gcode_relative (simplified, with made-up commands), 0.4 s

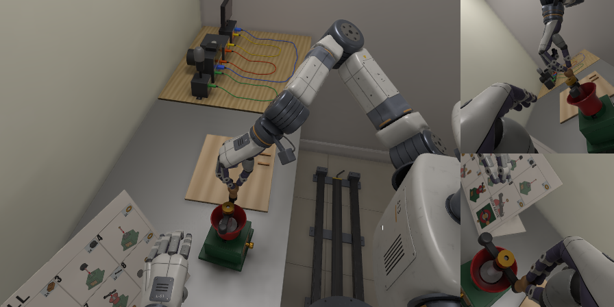R 484 -82 214, 1 1 -100, 94 34 1, 4, tips 15 37 124, 23 55 126, 7 58 126, -10 40 66, -22 39 59. L 536 149 204, 11 -57 -82, -14 81 -57, 96, tips 15 12 123, 21 -106 124, 4 -106 125, -13 -107 122, -28 -104 102. Base. Camera 375 409 835, 17 -67 -72, -97 -24 0

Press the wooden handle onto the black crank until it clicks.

T1 G91 G1 X-0.2 Y2.9 Z13.5 A0.0 B0.0 C0.0 S43.7
T1 M100 (thumb) -0.1 -12.1 0.1
T1 M100 (index) -2.4 4.6 -2.5
T1 M100 (middle) -0.2 10.1 -1.0
